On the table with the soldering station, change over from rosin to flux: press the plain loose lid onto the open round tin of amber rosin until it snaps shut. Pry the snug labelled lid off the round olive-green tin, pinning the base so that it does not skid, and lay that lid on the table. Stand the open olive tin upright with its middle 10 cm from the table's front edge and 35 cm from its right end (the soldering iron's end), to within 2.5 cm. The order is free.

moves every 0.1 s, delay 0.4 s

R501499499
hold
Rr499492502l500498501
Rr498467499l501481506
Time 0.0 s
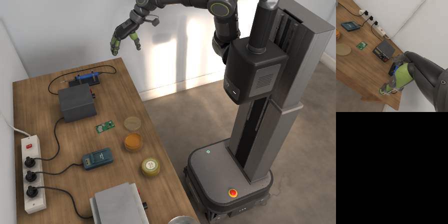C548 R457668491500600500407500464084t516498613i525600610m507602614r489602610l471598591e545604468

Ri501500500r499447479l502457498
Rr500455457l503450477
Rr501478457l503467463
Rr501497473l501489469
Rl500500485
hold
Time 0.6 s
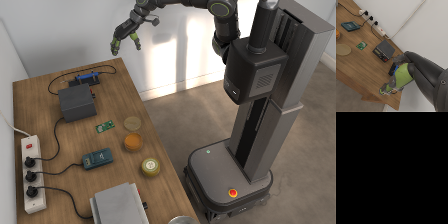C548 R458668491500600500407500464084t516498613i525600610m507602614r487568608l471577597e546604468

R500500499r500500499
R498504499r500500499
R495510499500499501500
R492516499500498503500e493496514
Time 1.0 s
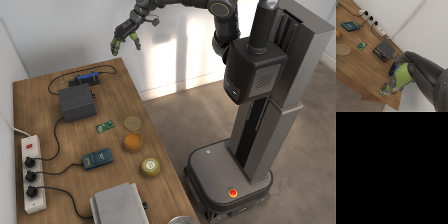C548 R458668491500600500407500464084t516498613i526600610m507602614r488546565l474544559e546604468

R489522499500498504500e492495521
R487528497500498504500e489496527
R486533494501498504500e486498530
R487535490501498505500e485499534
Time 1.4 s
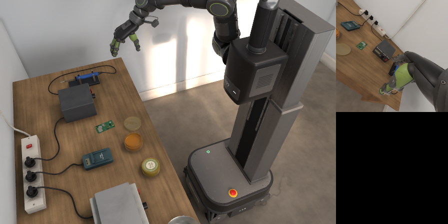C548 R456670491500600500407500464084t516498613i526600610m507602614r488546564l474544559e544604468

R489536487501498505500e484501537
R491535483501499505500e483504541
R493533480502499504500e483508544
R496529477503500503500e485512547
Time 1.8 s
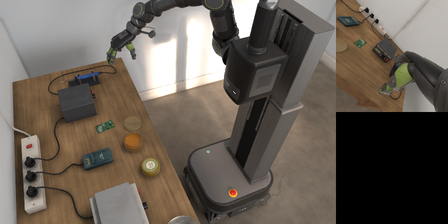C548 R451681490495600500408495461084t516498613i526600610m507602614r488546564l474544559e540602479

R500523476503500503500e485515547
R503515476503500502500e488518546
R506509477503500501500e490522544
R508505480503500499500e491525541
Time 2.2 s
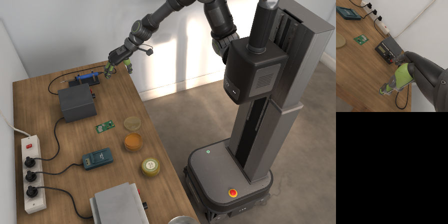C548 R446695484489599502409490459084t516498613i526600610m507602614r488546564l474544559e533604494

R509500484503500498500e494526537
R510496488503500497500e495525532
R510493491503500497500e497524528
R510492493503500497500e498522523
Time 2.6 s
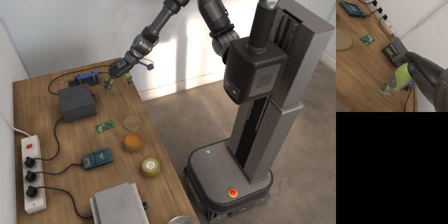C548 R446703476487599505409490459084t516498613i526600610m507602614r488546564l474544559e528611512

R509493496502500497500e499519518
R507493498501500498500e500515514
R505494499501499498500e500511510
R504496499e500507505
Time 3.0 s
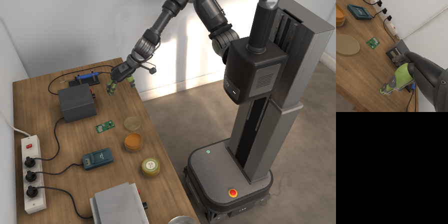C548 R451702469490599510409495459084t516498613i526600610m507602614r488546564l474544559e526621526

hold
hold
hold
hold
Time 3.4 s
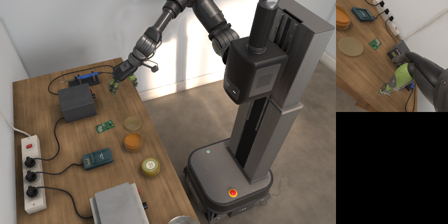C548 R453699469494599512409499458084t516498613i526600610m507602614r488546564l474544559e526627532

hold
hold
R501499499
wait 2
R501500497
R504502486
R508505472
R512508458
R514510450500499500500
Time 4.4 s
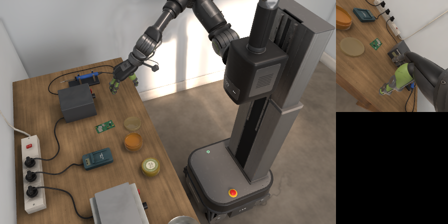C548 R454699469494599512409500458084t516498613i526600610m507602614r488546564l474544559e526628532

R514513448
R514515451500499500500
R512517461
R509516472
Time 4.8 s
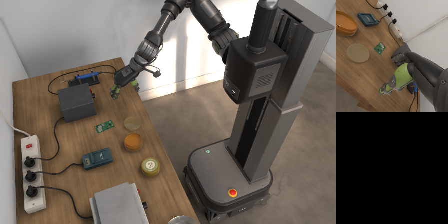C548 R456700461494599513409500458084t516498613i526600610m507602614r488546564l474544559e522624525

R505514484499499500500
R503512492
R501507498
R500503500
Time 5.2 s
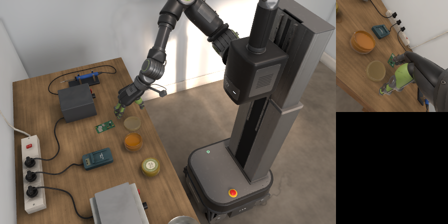C548 R461706441494599513410501457084t516498613i526600610m507602614r488546564l474544559e514621507

hold
hold
R501499499
hold
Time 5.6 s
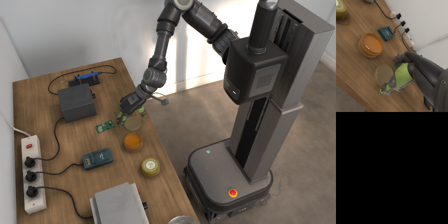C548 R463712435494599513410501456084t516498613i526600610m507602614r488546564l474544559e511623502

hold
R501505500t500503500i500499500m500499500
R501511500500500501500t500511501i500496501m500495501r500500499l500500498
R501513500t500503500i500499500m500498500r499500500l500500499
R501510500t500511501i500496502m500494501r500500498l500500498
R501507500t500497499i500501500m500500499r500500501l500500501
